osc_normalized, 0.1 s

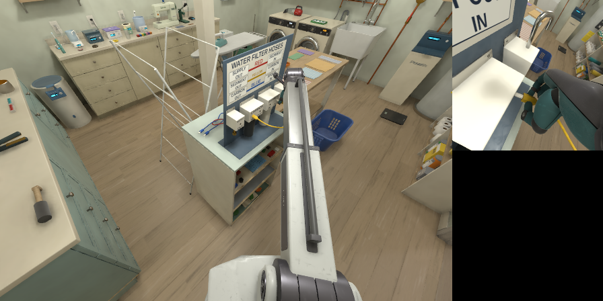R 907 -142 1098, 4 30 -95, 69 -70 -20, 0, tips 14 37 103, 19 60 105, 7 33 70, -8 29 64, -17 31 56. Base. Head 0 49. Camera 32 169 1682, 66 0 -75, 0 -100 0

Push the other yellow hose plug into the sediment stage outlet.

[-0.013, -0.011, 0.000, 0.000, 0.000, 0.000, 1.00, 0.000, 0.000, 0.000, 0.000, 0.000, 0.000, 0.000, 0.000, 0.000, 0.000, 0.000, 0.000, 0.000, 0.000, 0.000, 0.000, 0.000, 0.000, 0.000, 0.000]
